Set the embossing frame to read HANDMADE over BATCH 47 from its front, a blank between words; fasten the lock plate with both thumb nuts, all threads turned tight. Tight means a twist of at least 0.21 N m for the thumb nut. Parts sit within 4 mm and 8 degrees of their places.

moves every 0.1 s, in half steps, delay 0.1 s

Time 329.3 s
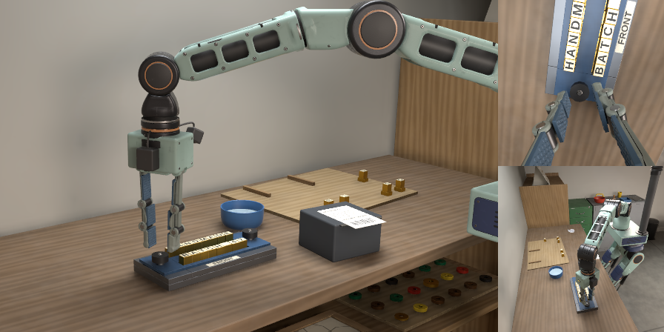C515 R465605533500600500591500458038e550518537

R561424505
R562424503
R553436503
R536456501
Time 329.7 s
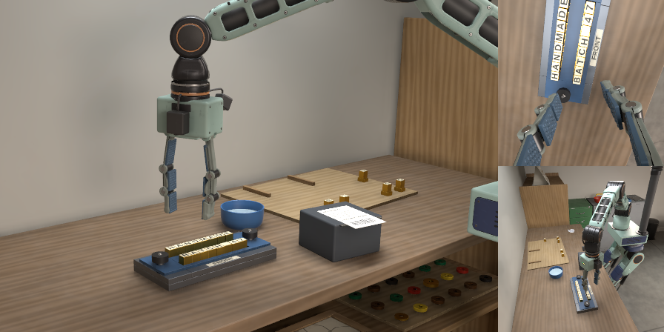C515 R478590534499600500591501458060e561496538

R517482502
hold
R500502500
hold
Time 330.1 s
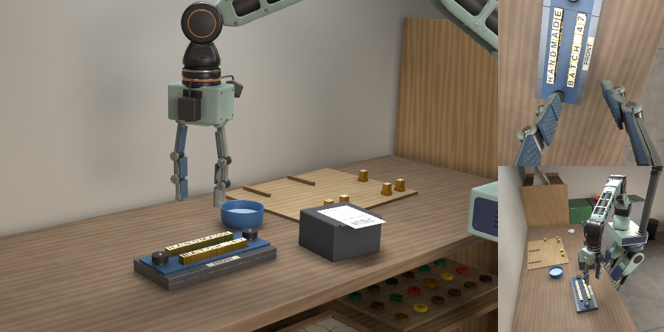C515 R481586534500600500591500458060e565490538

hold
hold
hold
hold
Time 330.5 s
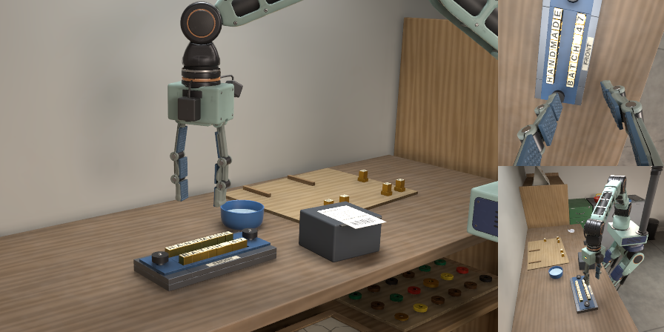C515 R481586534500600500591500458060e565490538

hold
hold
hold
hold
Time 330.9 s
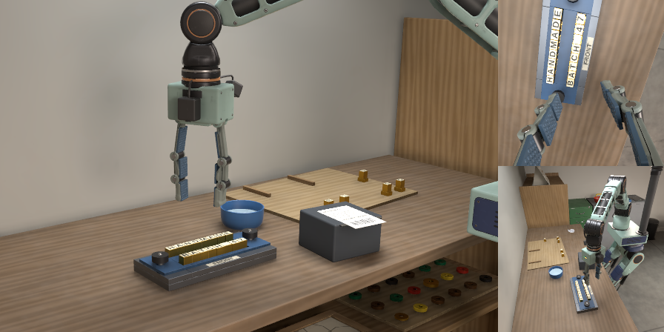C515 R481586534500600500591500458060e565490538

done
